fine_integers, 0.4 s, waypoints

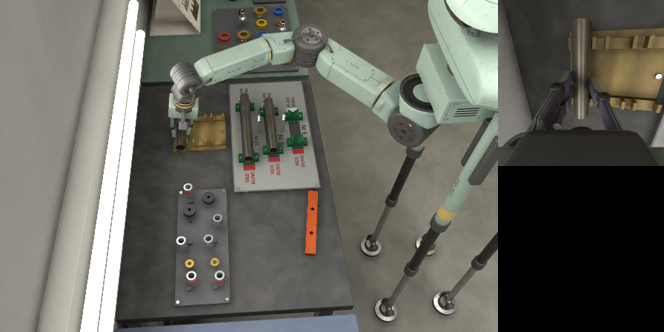R 870 -165 33, 17 -14 -97, -98 1 -17, 29. Base. Camera 717 838 1165, -3 -60 -80, -100 6 -1
87040,-16535,3263,-21680,22182,-3483,2889,0,0,0

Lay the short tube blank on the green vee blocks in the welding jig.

85347,-16423,7607,-21652,22184,-3517,13,4,-5,1
